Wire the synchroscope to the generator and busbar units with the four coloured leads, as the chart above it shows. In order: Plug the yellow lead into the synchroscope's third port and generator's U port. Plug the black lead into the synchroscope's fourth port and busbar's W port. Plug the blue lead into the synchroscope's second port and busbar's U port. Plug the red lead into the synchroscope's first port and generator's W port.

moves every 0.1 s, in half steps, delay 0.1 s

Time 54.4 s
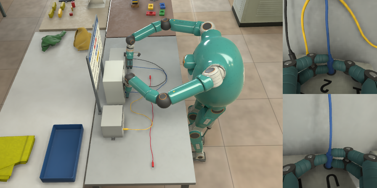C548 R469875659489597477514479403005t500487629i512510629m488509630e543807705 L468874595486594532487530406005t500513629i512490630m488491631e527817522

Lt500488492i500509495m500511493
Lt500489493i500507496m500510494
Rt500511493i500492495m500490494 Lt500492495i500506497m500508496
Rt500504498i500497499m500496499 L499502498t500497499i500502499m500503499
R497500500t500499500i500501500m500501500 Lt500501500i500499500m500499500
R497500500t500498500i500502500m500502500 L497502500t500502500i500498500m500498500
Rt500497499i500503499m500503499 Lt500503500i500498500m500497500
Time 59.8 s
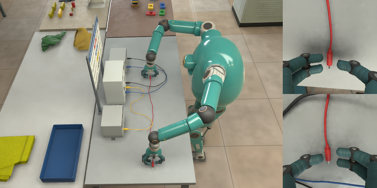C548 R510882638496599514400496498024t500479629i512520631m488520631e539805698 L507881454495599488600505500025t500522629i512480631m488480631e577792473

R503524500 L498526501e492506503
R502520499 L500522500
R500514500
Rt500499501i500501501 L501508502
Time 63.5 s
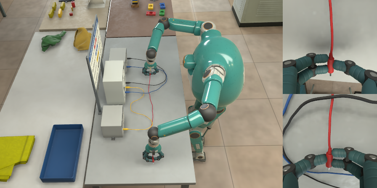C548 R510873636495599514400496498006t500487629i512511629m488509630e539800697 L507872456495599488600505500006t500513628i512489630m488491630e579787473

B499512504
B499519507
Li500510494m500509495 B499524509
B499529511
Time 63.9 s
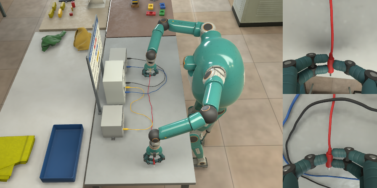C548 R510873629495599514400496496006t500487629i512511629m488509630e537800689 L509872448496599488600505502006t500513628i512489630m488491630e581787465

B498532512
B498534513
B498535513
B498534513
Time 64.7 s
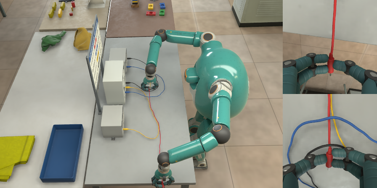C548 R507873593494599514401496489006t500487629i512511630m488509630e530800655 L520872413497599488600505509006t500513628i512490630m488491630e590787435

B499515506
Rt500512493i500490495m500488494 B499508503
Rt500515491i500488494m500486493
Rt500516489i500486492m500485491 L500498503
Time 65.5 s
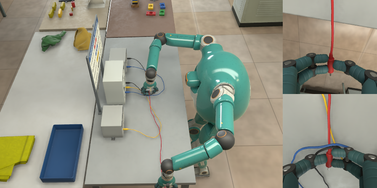C548 R507873586494599514401496488005t500487629i512511630m488509631e529800650 L523872406497599487599505510006t500513628i512490630m488491630e592788431

Rt500513492
Ri500489494m500488493
Ri500490495
hold
R500498500 L498498504
R494496499 L491496511500502500500
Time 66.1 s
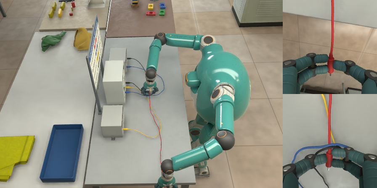C548 R507873586494599514401496488006t500487629i512511630m488509631e529800650 L523872406497599487599505510006t500513628i512490630m488491630e592788431

R492492499498496501500 L481492526498504501500
R486488498500490503500 L472490543498510504500
R483484497501486504500 L464486560497516507500
R482482496499478506500 L461486580496526508500
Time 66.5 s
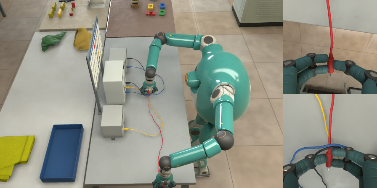C548 R505871586492599513402494483006t500487629i512511630m488509631e529798650 L518870413494599486600506505006t500513628i512490630m488491630e590788431

R482484496499472508500 L461486592494532509500
R485488496500472510500 L466488596495534511500
R488490497501470509500 L472490594495534511500
R489492495503470508500 L476492594495534511500
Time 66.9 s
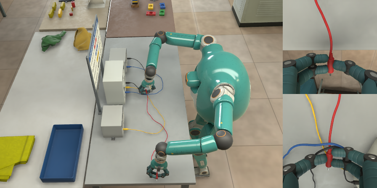C548 R501868585484598510407488464006t500487629i512511630m488509631e530796651 L510868433484598485597513481006t500513628i512490630m488491630e589788432

R489494495503470508500 L476492594497536510500
R489494495503470508500 L476494594497536510500t500490495i500510493m500509496
R491494494505470506500 L478496592499536508500
R491496494506470505500 L479498591500536507500
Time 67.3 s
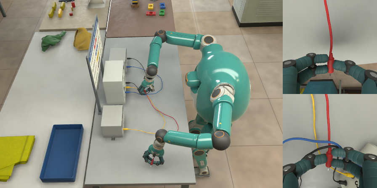C548 R499867584476597508419484444005t500487629i512511630m488509631e530795652 L504866453473596488588519456006t500514629i512490629m488491631e585790432

R490498493507470503500 L481498593499536506500
R488500494506470501500 L481498593501536504500e459520512
R488500494507470500500e500490493 L481498593502538503500
R489500495509470499500e499488488 L479500591503538500500
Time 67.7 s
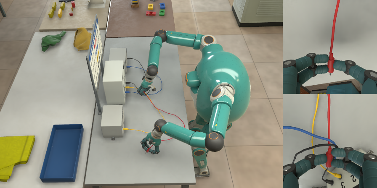C548 R496867583472596506434486426005t500487629i512511630m488509631e530794651 L500866473467594496572522434006t500514629i512490629m488491631e577795434

R488498494510470497500i500489494 L480500588502536499500
R488506494510470493500i500490494 L481506590502536496500
R486504495511470492500i500490495 L478502590504536495500
R485504496511470492500t500513492 L477504588503536493500
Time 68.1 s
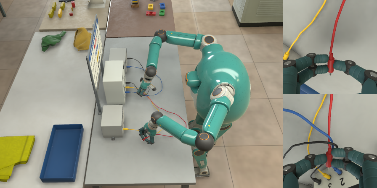C548 R494867581473596507452493412005t500487629i512510630m488509631e529793648 L495866493469595506551522417006t500514629i512490629m488491631e565802440

R484506494512470489500 L477506588503536493500
R481506494511470487500 L476506586501536492500
R479508495511470487500 L475508585501536492500
R478510496509470486500 L472510584503536490500
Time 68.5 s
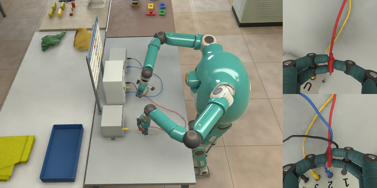C548 R490868580479597510473504404005t500487629i512511630m488509631e528794643 L490867512478596515528521406006t500514629i512490629m488491631e552808450

R475512496509470486500 L470514581502534489500
R472514495509472486500 L468514575501530492500
R470516497508476487500 L468516565501526494500
R469516498506480491500 L467518553501522494500
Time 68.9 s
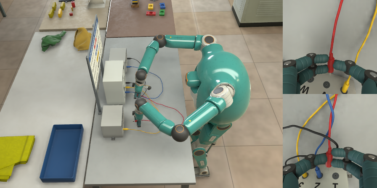C548 R485871579487598514495513401005t500487629i512511630m488509631e527797636 L484870529489597520506521402006t500514629i512490629m488491631e540813465

R469516498503484493500 L466516542500518497500
R473514500502490496500 L472514530500512500500
R481510501 L481510518500506500500
R490504500500498500500
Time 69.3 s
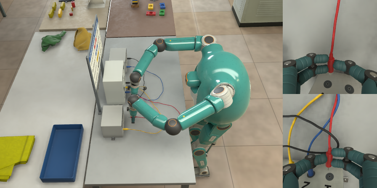C548 R478874579490598515506515401005t500487629i512511630m488509631e527800631 L477873537494598521495521402006t500514629i512490629m488491631e535815475

L498502501
hold
hold
R496502501500498500500 L493500500500498503500
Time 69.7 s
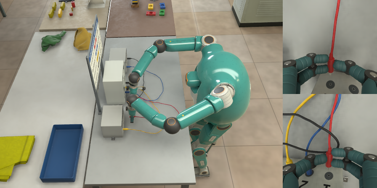C548 R478875579490598514506515401005t500487629i512511630m488509631e527800631 L477874538494598521494521402006t500514629i512490629m488491631e535815475

R490504503500494500500 L486500501501496504500
R484506502500492500500 L480502500501496504500t500489494i500509495m500509495e495494506
R481506501502492499500 L477502499499496506500
R481504501 L478502501
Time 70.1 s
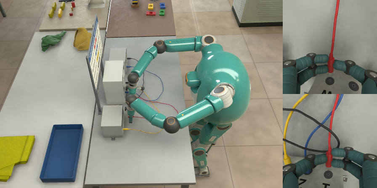C548 R475876579489598514511516402005t500487629i512511630m488509631e527802629 L473874538490597521496521402006t500514629i512490629m488491631e534814476

R484502502500498500500 L482500503
R486500501 L486500501
R487500499 L487500499
R489500498 L490500500
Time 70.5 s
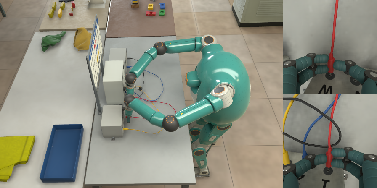C548 R472876579489598514512515402005t500487629i512511631m488509631e527803626 L469874538489597521496521402006t500514629i512490629m488491631e533814479

R488500501t500514491i500488494m500487493 L490500500
Ri500489494m500488493 L492500499
Rt500515490i500488493m500486492 Lt500487493i500510494m500511494
Rt500517489i500486492m500485491 Lt500486491i500512493m500512492
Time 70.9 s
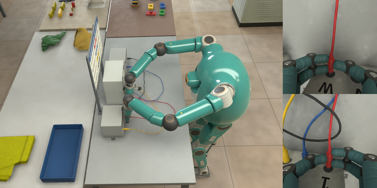C548 R470876579489598514512515402005t500487629i512511631m488509631e527803626 L468874538489597521496521402006t500514629i512490629m488491631e532814480

Rt500517488i500486491 Lt500485490i500513492m500514491
R496500501
R490500500500498500500 L492502499
R486502501 L487502499
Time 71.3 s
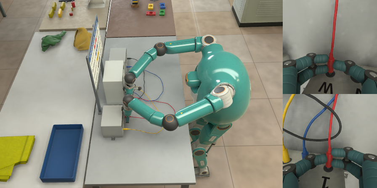C548 R470876579489598514513516402005t500487629i512510630m488509631e527803625 L468874538489597521496520402006t500513629i512490629m488491631e532814480

R484502502500498500500 L484500499
R481500501 L480500500
R476500500 L477500499
R476502500 L476500498
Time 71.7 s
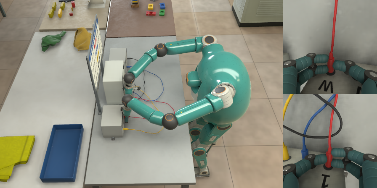C548 R468876579490598514514516402005t500487629i512510630m488508631e527804623 L466874538490597521496520402006t500513629i512490629m488491631e531815482

hold
hold
R486502501 L489500498
R493502500 L493500497
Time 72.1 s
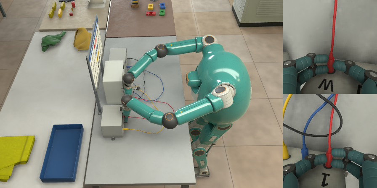C548 R468876579489598514514516402005t500487629i512510630m488508631e527804623 L466874538489597521496520402006t500513629i512490629m488491631e531815482

R498502501e499490508 L499500498
R503502500 L503500498
R503502500
R503502500
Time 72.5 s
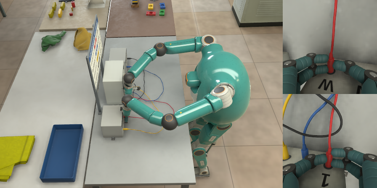C548 R469876579489598514513516402005t500487629i512510630m488508631e527802624 L466874538489597521496521402006t500513629i512490629m488491631e532815481

hold
hold
R500502500t500509495i500493497m500492496 Lt500492495i500507496m500507496
Rt500500501i500499500m500499500 L499500498t500501500i500501500m500501500
R500502500t500498500i500501500m500501500 Lt500502500i500499500m500499500
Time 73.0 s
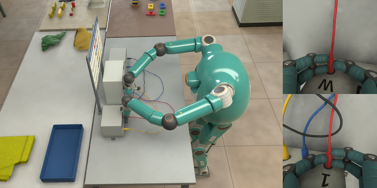C548 R469876579489598514514515402006t500486630i512511631m488509631e527802624 L466874538489597521496521402007t500514629i512489630m488490631e532815481

Rt500498500i500502500m500503500 Lt500503500i500498500m500498500
Rt500497499i500504499m500504499 Lt500503500i500496500m500496500
R501500502t500492501i500508500m500511500 L500498500t500507500i500492499m500490499
R506490501t500483500i500517500m500518500 L506490498t500514501i500484500m500483499
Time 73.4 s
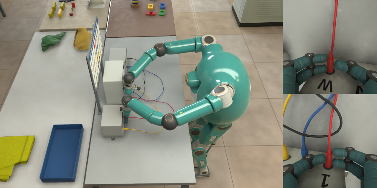C548 R469876579489598514514515402016t500482630i512515630m488514631e527803624 L466874538489597521497520402016t500519629i512485630m488485631e532815481

R514476499497500502500t500481503i500522506m500523505 L514476495501498502500t500517505i500478508m500475506
R532458504492504506500t500483511i500521515m500521514 L531456488499498506500t500519513i500475517m500475516
R550444511485508511500t500485515i500515514m500515513 L549442482497498510500t500516514
R566436519481510514500i500507508 L564434476497496512500
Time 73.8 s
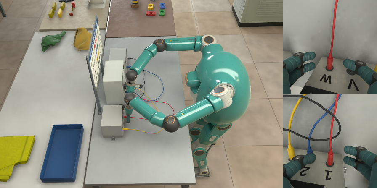C548 R475868580485598509510510401064t500459640i512540643m488540643e527796636 L472866536485597520497519402067t500541641i512457645m488456644e535811473

R578434526478510514500t500495505i500505503m500505504e526448615 L575432473497496512500i500497502e537456429
R583436529478510514500m500504502 L579434473495496514500m500500501
R584440531478510514500 L581438472495496514500
R581448530481510511500t500499499 L577446474495498511500t500501500
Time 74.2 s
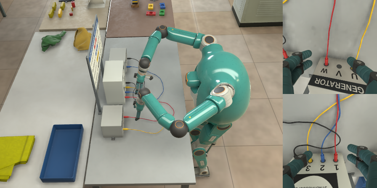C548 R492854587474596494502494400074t500454646i512545646m488545647e534786660 L489852530474595516498516401073t500545645i512454647m488455647e544802458

R571456527484508509500 L569454475496498508500
R553470519489504505500 L550468481
R533484511 L532482489501500502500t500501500
R515494504500500500500 L514494495500500500500
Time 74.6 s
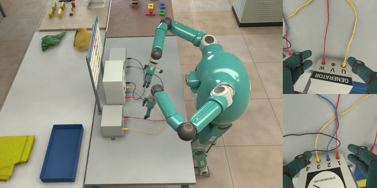C548 R504846591469594487499486401075t500453645i512545646m488546647e541783672 L501844526469594514499514401074t500546645i512454647m488455647e551797451

hold
hold
hold
hold
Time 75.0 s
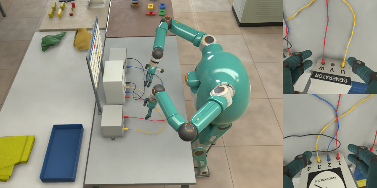C548 R504846591469594488499487401075t500453645i512545646m488546647e541782672 L501844525469594513499514401075t500546645i512454647m488455647e551796451

hold
hold
hold
hold
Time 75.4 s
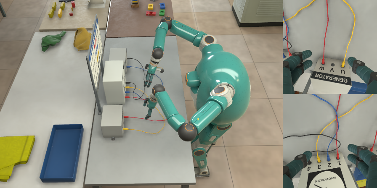C548 R504846591469594488499487401075t500453645i512545646m488546647e541782672 L501844525469594513499514401075t500546645i512454647m488455647e551796451

hold
hold
hold
hold
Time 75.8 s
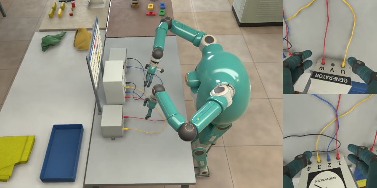C548 R504846591469594488499487401075t500453645i512545646m488546647e541782672 L501844525469594513499514401075t500546645i512454647m488455647e551796451

done
